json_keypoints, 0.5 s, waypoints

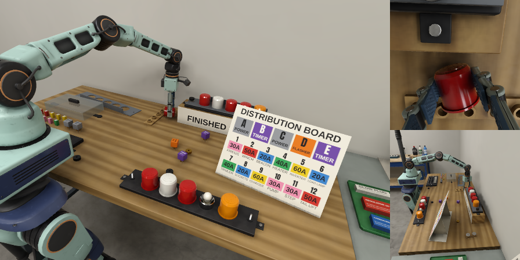R 693 -123 37, -1 0 -100, -95 -30 1, 51. Base. Camera -302 -611 558, 82 29 -49, 37 -93 8
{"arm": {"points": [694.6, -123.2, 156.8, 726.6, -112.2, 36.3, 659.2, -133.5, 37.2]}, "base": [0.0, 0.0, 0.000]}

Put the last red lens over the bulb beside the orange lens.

{"arm": {"points": [664.3, -124.5, 189.6, 694.5, -112.7, 69.3, 631.5, -135.5, 69.9]}, "base": [0.0, -0.1, 0.000]}
